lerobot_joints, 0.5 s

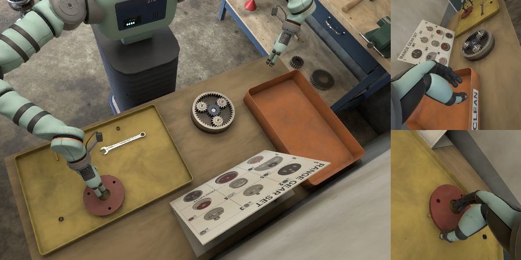R joints 62 80 -63 99 80 -59 60, 557 -359 37, -5 0 -100, 100 0 -5, 56, tips 12 5 105, 20 74 106, 6 74 105. L joints 53 112 -50 110 149 -59 -29, 431 387 168, 1 0 -100, -64 77 0, 20, tips 12 -23 104, 20 -55 106, 6 -56 105. Torso joints 227. Base. Camera 828 -257 890, -32 29 -90, 47 88 12
{"right_j1.pos": 61.8, "right_j2.pos": 80.3, "right_j3.pos": -62.6, "right_j4.pos": 99.4, "right_j5.pos": 80.4, "right_j6.pos": -59.1, "right_j7.pos": 59.8, "right_grip.pos": 69, "right_thumb_x.pos": 12.2, "right_thumb_y.pos": 5.4, "right_thumb_z.pos": 104.6, "right_index_x.pos": 20.4, "right_index_y.pos": 73.6, "right_index_z.pos": 105.8, "right_middle_x.pos": 5.5, "right_middle_y.pos": 73.6, "right_middle_z.pos": 105.3, "left_j1.pos": 53.2, "left_j2.pos": 111.6, "left_j3.pos": -49.6, "left_j4.pos": 109.5, "left_j5.pos": 148.8, "left_j6.pos": -58.7, "left_j7.pos": -29.3, "left_grip.pos": 25, "left_thumb_x.pos": 12.5, "left_thumb_y.pos": -22.8, "left_thumb_z.pos": 104.3, "left_index_x.pos": 20.1, "left_index_y.pos": -55.5, "left_index_z.pos": 105.6, "left_middle_x.pos": 5.7, "left_middle_y.pos": -55.9, "left_middle_z.pos": 105.1, "t1.pos": 227.3, "forward.pos": 0.0, "left.pos": 0.0, "turn_left.pos": 0.0}

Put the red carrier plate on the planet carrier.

{"right_j1.pos": 59.9, "right_j2.pos": 78.6, "right_j3.pos": -63.1, "right_j4.pos": 98.2, "right_j5.pos": 77.2, "right_j6.pos": -57.0, "right_j7.pos": 60.1, "right_grip.pos": 69, "right_thumb_x.pos": 12.3, "right_thumb_y.pos": 5.3, "right_thumb_z.pos": 104.6, "right_index_x.pos": 20.4, "right_index_y.pos": 73.8, "right_index_z.pos": 105.8, "right_middle_x.pos": 5.5, "right_middle_y.pos": 73.8, "right_middle_z.pos": 105.3, "left_j1.pos": 53.2, "left_j2.pos": 111.4, "left_j3.pos": -49.6, "left_j4.pos": 109.4, "left_j5.pos": 148.7, "left_j6.pos": -58.8, "left_j7.pos": -29.2, "left_grip.pos": 25, "left_thumb_x.pos": 12.7, "left_thumb_y.pos": -23.6, "left_thumb_z.pos": 104.4, "left_index_x.pos": 19.9, "left_index_y.pos": -55.7, "left_index_z.pos": 105.6, "left_middle_x.pos": 5.7, "left_middle_y.pos": -55.9, "left_middle_z.pos": 105.0, "t1.pos": 227.3, "forward.pos": 0.0, "left.pos": -0.1, "turn_left.pos": 0.0}
